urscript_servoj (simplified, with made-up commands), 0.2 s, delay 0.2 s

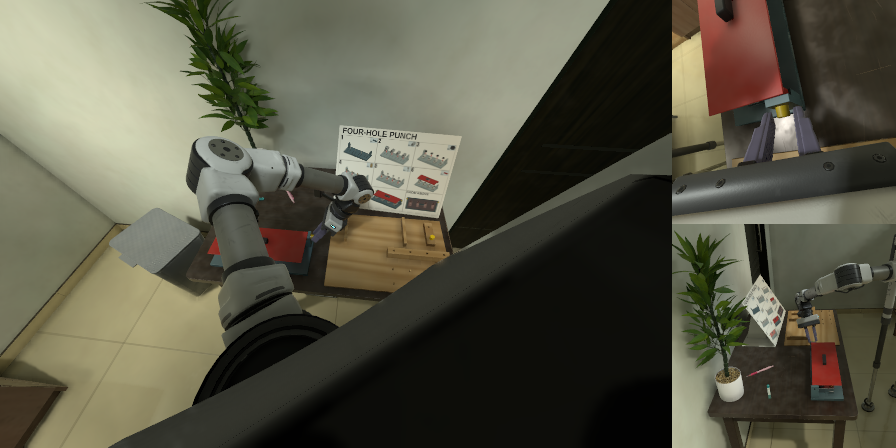R joints -4 101 122 104 91 94 32, 639 -176 70, 14 59 -79, 80 -54 -26, 24. Torso joints 660. Camera 236 -35 693, 53 -28 -80, -47 -88 0
servoj([-0.0745, 1.7635, 2.1218, 1.8100, 1.5854, 1.6468, 0.5670])
rq_move(200)
set_torso([0.660])

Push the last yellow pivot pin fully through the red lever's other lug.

servoj([-0.0880, 1.7610, 1.9405, 1.8079, 1.4463, 1.5894, 0.6134])
